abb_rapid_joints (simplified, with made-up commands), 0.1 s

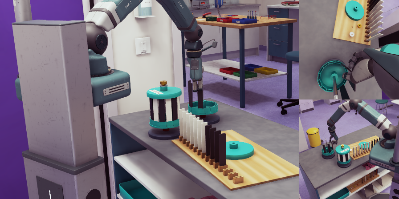R joints -1 51 84 44 154, 662 8 174, 54 27 -80, -71 -35 -60, 5, tips 15 38 124, 22 56 98, 4 59 103. Torso joints 767. Base. Camera -900 -1119 628, 71 65 -25, 66 -75 -6
MoveAbsJ [-0.7,51.2,84.2,44.4,154.4], v10, fine, tool0;
g_MoveTo 5.1;
Set_thumb [15.1,37.6,124.2];
Set_index [22.1,56.1,97.9];
Set_middle [4.4,59.2,103.0];
Set_torso [767.2];
Set_base [0.0,0.0,0.0];

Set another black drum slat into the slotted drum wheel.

MoveAbsJ [-0.3,48.3,84.0,47.4,153.0], v200, fine, tool0;
g_MoveTo 5.5;
Set_thumb [15.7,36.9,124.2];
Set_index [22.1,55.6,98.0];
Set_middle [4.4,59.3,102.9];
Set_base [-0.1,0.0,0.0];
